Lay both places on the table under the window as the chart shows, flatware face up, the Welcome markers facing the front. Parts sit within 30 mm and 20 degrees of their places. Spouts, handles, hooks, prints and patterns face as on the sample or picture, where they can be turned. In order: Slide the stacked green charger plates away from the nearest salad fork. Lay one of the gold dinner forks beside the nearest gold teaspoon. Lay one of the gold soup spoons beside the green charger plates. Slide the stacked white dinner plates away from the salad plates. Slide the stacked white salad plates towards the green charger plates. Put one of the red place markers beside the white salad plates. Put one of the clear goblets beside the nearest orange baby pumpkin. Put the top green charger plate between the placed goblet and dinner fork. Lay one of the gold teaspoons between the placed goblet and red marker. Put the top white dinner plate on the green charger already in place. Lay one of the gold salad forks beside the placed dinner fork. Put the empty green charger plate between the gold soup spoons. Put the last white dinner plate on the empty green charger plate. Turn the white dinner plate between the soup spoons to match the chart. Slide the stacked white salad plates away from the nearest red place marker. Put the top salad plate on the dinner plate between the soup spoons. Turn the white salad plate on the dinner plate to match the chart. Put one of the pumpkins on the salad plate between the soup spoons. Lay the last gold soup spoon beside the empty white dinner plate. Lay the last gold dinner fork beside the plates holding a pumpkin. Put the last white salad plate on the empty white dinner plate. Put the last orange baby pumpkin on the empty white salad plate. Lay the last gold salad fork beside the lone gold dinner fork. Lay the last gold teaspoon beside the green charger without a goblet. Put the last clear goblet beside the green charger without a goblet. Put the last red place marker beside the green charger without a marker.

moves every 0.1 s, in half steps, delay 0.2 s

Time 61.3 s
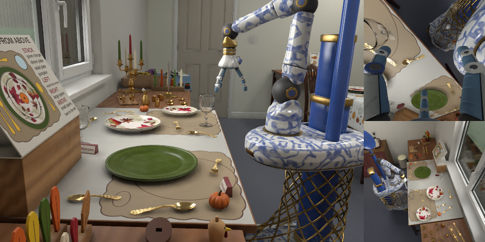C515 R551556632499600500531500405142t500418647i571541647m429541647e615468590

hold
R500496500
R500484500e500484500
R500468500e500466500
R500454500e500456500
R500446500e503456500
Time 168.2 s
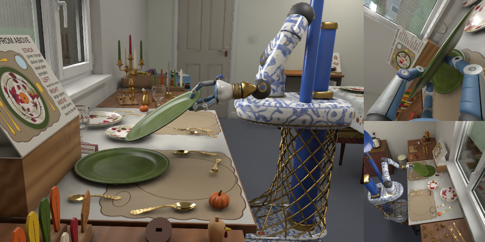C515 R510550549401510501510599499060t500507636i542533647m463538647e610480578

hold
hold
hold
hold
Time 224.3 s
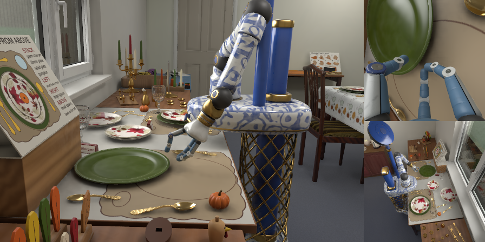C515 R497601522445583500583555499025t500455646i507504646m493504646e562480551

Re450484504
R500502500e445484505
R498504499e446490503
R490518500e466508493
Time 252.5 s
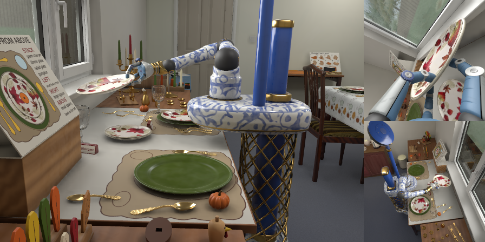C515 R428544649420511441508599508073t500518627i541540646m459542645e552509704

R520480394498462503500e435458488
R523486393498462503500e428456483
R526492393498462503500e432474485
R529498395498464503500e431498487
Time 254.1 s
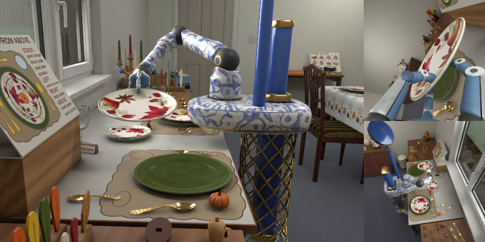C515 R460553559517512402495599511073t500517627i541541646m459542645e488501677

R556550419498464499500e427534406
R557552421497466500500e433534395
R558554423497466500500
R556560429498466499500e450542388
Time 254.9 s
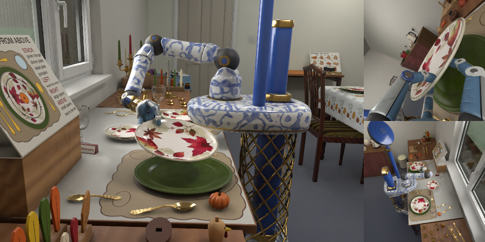C515 R483578529560514421489599509074t500519626i541540646m459542645e464514635

R504558495510500510500
R501544498513502512500
R503532500515502511500
R503522500515500511500
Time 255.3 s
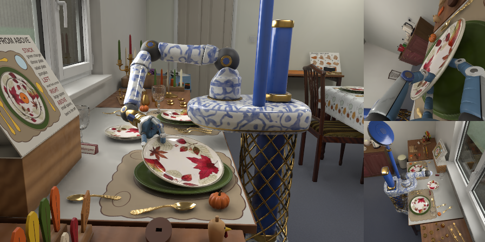C515 R484591527560523424483597516073t500519626i541539646m459540645e463516627

R501518498513500512500
R501514498512500511500
R500512500511500508500
R503512500510500507500
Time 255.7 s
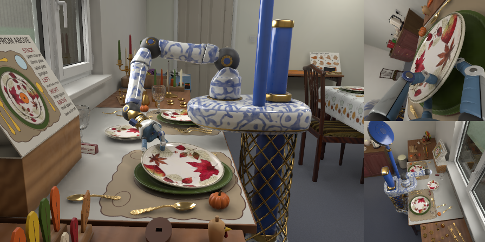C515 R484596527558535426476593526072t500521623i541537646m459538646e464511624

R503512500510500507500
R503512500506500505500
R501514498504500501500
hold
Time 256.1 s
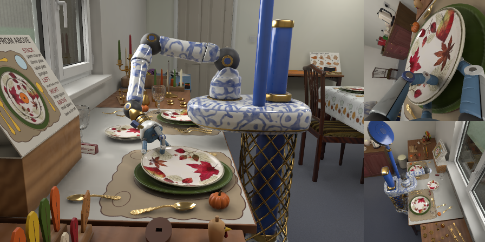C515 R484599527555544429470590533071t500522622i542535646m459536646e464508621

hold
hold
R500510503501500498500t500507490i498491500m504493500
R500518500t500502496i499497500m501496500
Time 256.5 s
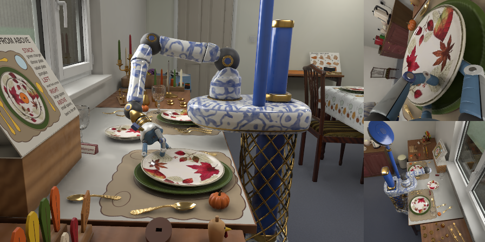C515 R484601526555546430470589535071t500522622i542534646m459536646e464509620

R500514500t500499500i501500500m499500500
Rt500499500i501502500m499502500
R496504505t500499500i502503500m498503500
R492494511t500498500i503504500m497504500
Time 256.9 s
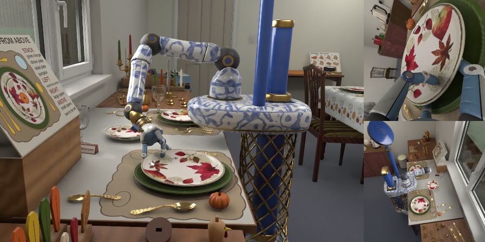C515 R484602527555547431470588536068t500520623i542532647m459534647e464510619

R487484515t500486510i508504500m491503500
R484474518t500471516i515505499m484505499e506470505
R486472517t500462517i521507498m479506498e507468500
R489478515t500453514i524508497m476507497e505478504
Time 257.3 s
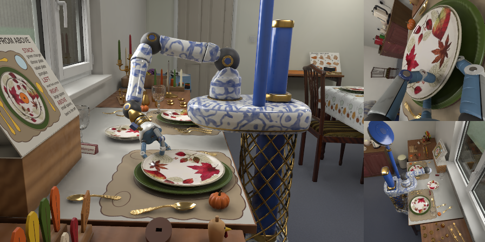C515 R482599529555546430471589535072t500506632i550537647m450539647e464507620

R492486511t500459509i524507496m476506496e504484508
R493492510t500463503i510501500m487499499
R492496511t500469500i498497502m501496502
R486496517t500474499i493496503m507495503
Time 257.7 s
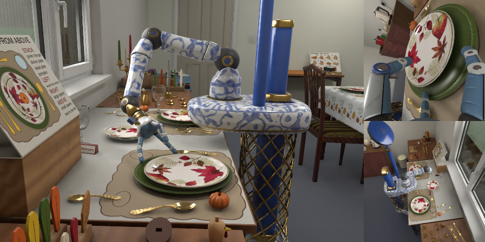C515 R480596532555546430471589535137t500452647i578546643m421546643e465503621

R483494520t500480500
R485488521502500501500t500484499m503499501
R485480521503500502500
R484472518505500506500
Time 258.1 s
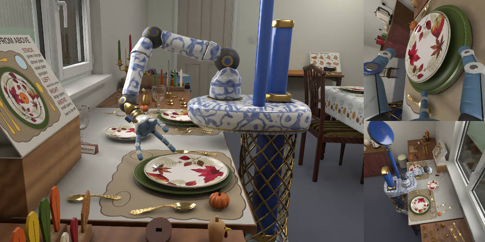C515 R477595536555546431470589535142t500422647i571541646m428541646e466501623

R487470515505500506500t500499500
R492472511506500505500
R495482506
R499492502502500501500
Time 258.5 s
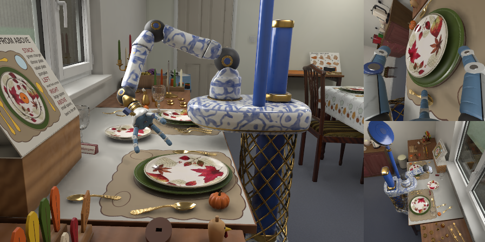C515 R474589539553551432467586539142t500418646i571541647m429541646e469493624

hold
hold
R506498492505504504500
R514494483511508508500
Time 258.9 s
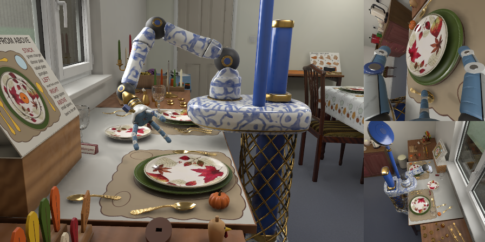C515 R474588539553552433467586540142t500418646i571541647m429541646e469492624

R523490475518514513500
R528490468523520516500
R532492466527522517500
R533492465529522518500
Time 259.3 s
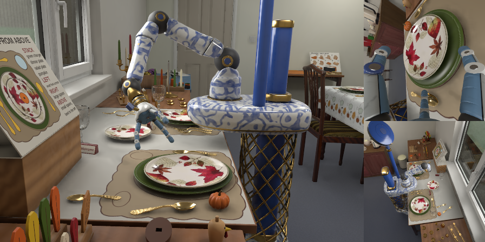C515 R479587533539565435465576555142t500418646i571541646m429541646e474483619

R533494465530520517500
R533496465531522515500
R534500463531522512500
R532504462531522512500
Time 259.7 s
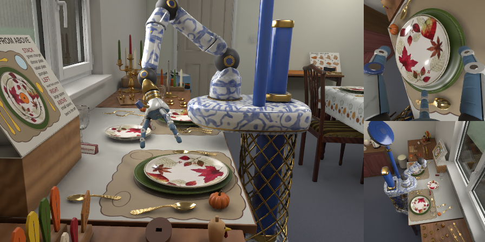C515 R485586526522581446468558575142t500418646i571542646m429541646e484470606

R532506462531520512500
R532506462532522511500
R532508462533522509500
R534510460533522509500
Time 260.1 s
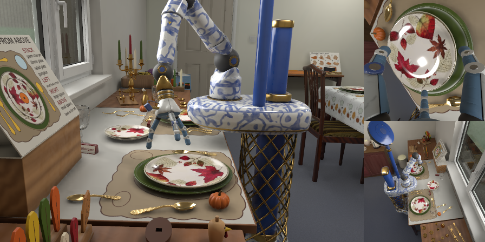C515 R491588519510591460476542588142t500418646i571542646m429541646e503463585

R532514462534522507500
R530516462535522506500e622536403
R529520464534520505500e613550411
R527518465529518504500e594556427
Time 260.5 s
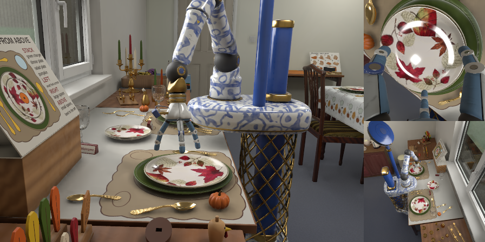C515 R498591511502599483491517598142t500418646i571542646m429541646e527466564

R522516474523514502500e567552448
R516512482516510502500e546542464
R509508491509506501500e524524480
hold
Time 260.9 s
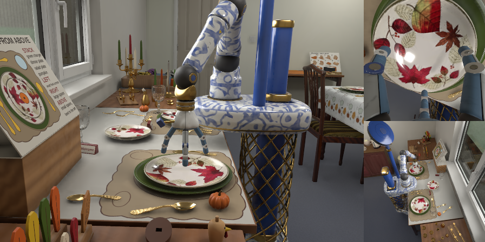C515 R503594506500600498501502600142t500418646i571542646m429541646e542476552

hold
hold
Rt500492496i507504496m494503497
Rt500479487i516509490m484509490
Rt500478486i516509490m484509490
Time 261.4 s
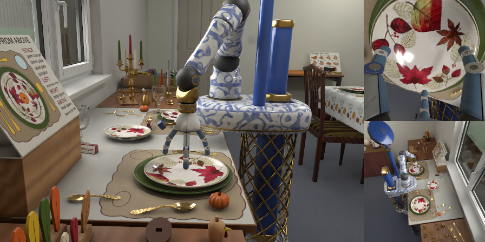C515 R503594506500600498501502600142t500416646i572542646m428542646e543477551

Rt500481486i515508489m485509489
Rt500489491i513507489m486508488
Rt500494494i510506490m489506490
hold
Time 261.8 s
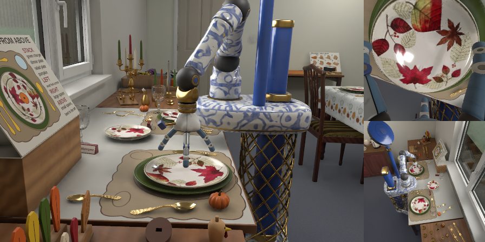C515 R503594506500600498501502600142t500391629i592553633m409553633e543477551

hold
hold
R502522501
R500544503
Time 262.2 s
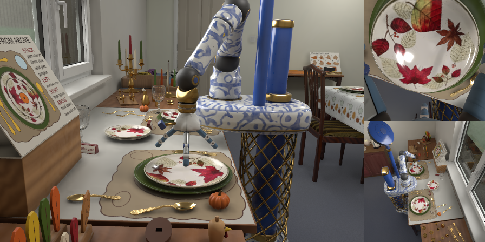C515 R503594506500600498501502600142t500389626i598557627m402556627e543477551

R500562503
R499564502
R500554500
R499536502
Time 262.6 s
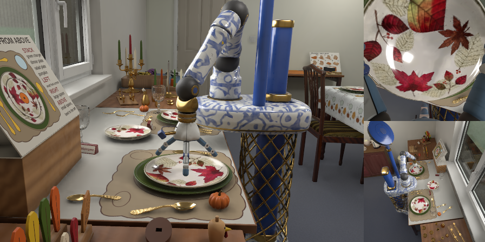C515 R503605506500600498501502600142t500389626i597557627m402556627e541484547

R499522509
R497514515
R496510512500508500500m502499501
R497508508500518500500t500499500i499499501
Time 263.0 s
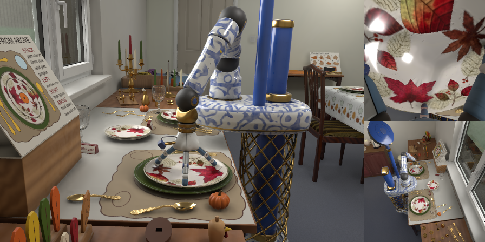C515 R502610507499600498501502600142t500389626i598557626m401557626e540486546

R499508504500528500500m504498503
R500508503500536500500i498499502m504498504
R502508501500540500500t500500501m503498503
R500508500499540502500t500501501i497501502m501499501
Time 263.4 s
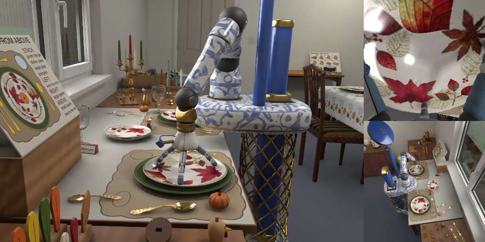C515 R502610508500600499522501597142t500387626i598556626m403556627e541487546

R499508502499538502500
R500508503500538500500
R502508501500540500500
R502508501500540500500
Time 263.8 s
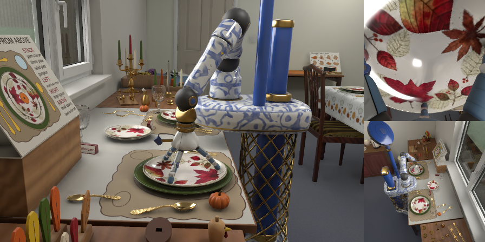C515 R502610508500600499545501589142t500388626i598556626m403556627e543488545

R502508501500540500500
R500508500500540500500
R500508500500540500500
R502508501500540500500
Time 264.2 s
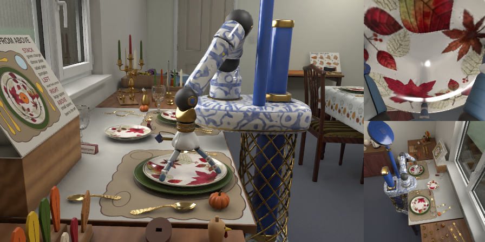C515 R502610508500600499568501573142t500388626i598557626m403556628e546489544

R500508503500538500500
R502508501500538500500
R499508502500540500500
R500508500500540500500
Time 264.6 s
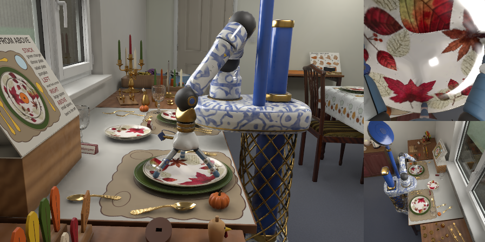C515 R502610508500600498587501549142t500388626i598557626m403556628e548491544

R502508501502540501500
R502508501500540500500
R502508501500540500500
R499508502502540501500
